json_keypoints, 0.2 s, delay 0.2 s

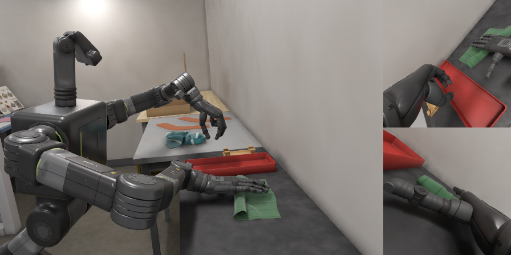R 567 10 791, 47 7 -88, 87 11 47, 96, tips 122 2 29, 26 142 99, 5 145 109, -17 139 104, -40 123 85. L 477 222 961, 0 0 -100, -99 15 0, 18, tips 15 -30 124, 24 -63 125, 7 -63 125, -10 -41 66, -22 -39 60. Base. Camera 571 -887 1269, -15 96 -24, 99 13 -9
{"right": {"points": [510.8, 1.9, 896.8, 516.2, 3.2, 763.6, 617.6, 16.4, 818.4], "thumb": [122.0, 1.8, 29.4], "index": [26.4, 142.4, 98.7], "middle": [4.6, 145.1, 109.4], "ring": [-16.7, 139.1, 103.9], "little": [-39.9, 122.7, 85.0]}, "left": {"points": [477.5, 222.3, 1081.3, 458.2, 224.9, 961.4, 495.8, 219.1, 961.2], "thumb": [15.1, -30.1, 124.0], "index": [23.9, -63.0, 125.4], "middle": [6.6, -63.2, 124.9], "ring": [-9.6, -40.6, 65.7], "little": [-21.5, -39.3, 59.6]}, "base": [0.0, 0.0, 0.000]}

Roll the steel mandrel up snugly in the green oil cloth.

{"right": {"points": [509.9, 2.1, 905.9, 515.4, 3.3, 772.7, 616.8, 16.6, 827.6], "thumb": [122.0, 1.7, 29.2], "index": [26.4, 142.7, 98.1], "ring": [-16.8, 139.8, 103.3], "little": [-39.9, 122.6, 85.1]}, "left": {"points": [477.0, 222.1, 1081.8, 457.9, 224.7, 961.8, 495.3, 218.9, 961.7], "thumb": [15.2, -29.2, 124.1], "index": [23.9, -62.7, 125.3], "middle": [6.5, -63.7, 124.7], "ring": [-9.6, -40.6, 65.8], "little": [-20.9, -39.5, 58.9]}, "base": [-0.1, 0.1, 0.000]}
